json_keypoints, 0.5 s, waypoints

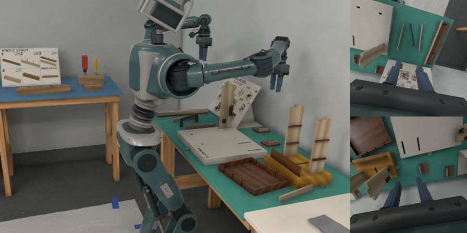R 557 -146 330, 0 1 -100, 1 100 1, 36. L 399 330 394, 0 0 -100, 0 100 0, 36. Base. Camera -489 -1543 744, 35 88 -32, 93 -35 3
{"right": {"points": [557.5, -146.3, 450.4, 556.9, -173.6, 330.2, 557.2, -117.7, 330.5]}, "left": {"points": [399.5, 329.5, 513.7, 399.4, 358.1, 393.9, 399.4, 301.8, 393.6]}, "base": [0.0, 0.0, 0.000]}

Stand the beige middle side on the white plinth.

{"right": {"points": [584.5, -279.7, 437.8, 583.9, -307.4, 317.7, 584.3, -251.4, 317.9]}, "left": {"points": [399.5, 329.3, 513.8, 399.3, 357.9, 393.9, 399.4, 301.7, 393.7]}, "base": [0.1, 0.0, 0.000]}
